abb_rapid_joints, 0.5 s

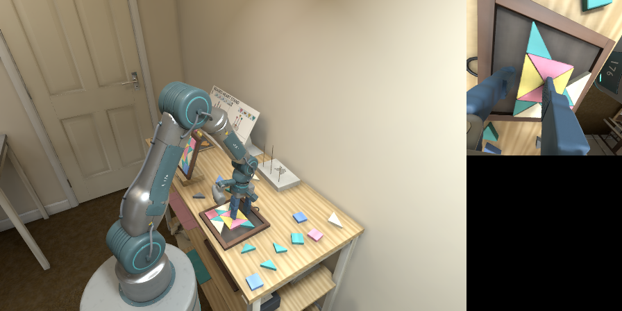R joints 10 27 121 3 43 -80, 430 -57 32, -19 7 -98, -91 37 20, 50. Torso joints 142. Base. Camera -205 -511 840, 68 49 -55, 58 -82 -1
MoveAbsJ [9.6,26.6,121.4,3.4,43.2,-80.1], vmax, fine, tool0;
g_MoveTo 50.2;
Set_torso [142.2];
Set_base [0.0,0.0,0.0];

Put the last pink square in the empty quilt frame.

MoveAbsJ [10.6,24.1,120.0,2.8,47.2,-80.8], vmax, fine, tool0;
g_MoveTo 46.2;
